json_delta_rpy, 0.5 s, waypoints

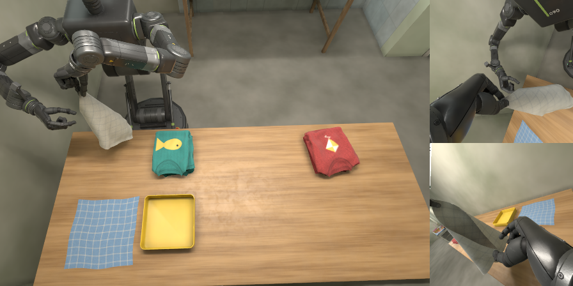R 436 -115 262, -14 94 -32, 99 15 0, 17, tips 15 25 124, 16 69 126, 6 44 74, -10 40 66, -22 39 59. L 445 7 428, 32 -19 -93, 50 87 0, 0, tips 20 -41 125, 17 -52 126, 6 -45 63, -10 -43 56, -22 -42 51. Base. Camera 969 443 1074, -42 2 -91, 7 100 -1

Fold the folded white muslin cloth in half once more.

{"right": {"position": {"x": -18.8, "y": 46.4, "z": 7.9}, "rotation": {"roll": 0.3, "pitch": 0.0, "yaw": -4.5}, "thumb": {"thumb_x": 0.1, "thumb_y": -0.5, "thumb_z": 0.1}, "index": {"index_x": -0.1, "index_y": 0.6, "index_z": 0.1}, "middle": {"middle_x": -0.2, "middle_y": -0.2, "middle_z": 0.4}, "ring": {"ring_x": 0.0, "ring_y": 0.0, "ring_z": -0.2}, "little": {"little_x": 0.2, "little_y": 0.0, "little_z": -0.1}}, "left": {"position": {"x": 0.1, "y": -0.2, "z": -0.2}, "thumb": {"thumb_x": -1.4, "thumb_y": -27.6, "thumb_z": -12.8}, "index": {"index_x": 5.7, "index_y": 27.0, "index_z": -13.6}, "middle": {"middle_x": 0.0, "middle_y": 0.0, "middle_z": 0.4}, "ring": {"ring_x": 0.0, "ring_y": 0.3, "ring_z": 0.0}, "little": {"little_x": 0.7, "little_y": 0.8, "little_z": 0.6}}, "base": {"forward": 0.0, "left": -0.1, "turn_left": 0.0}}
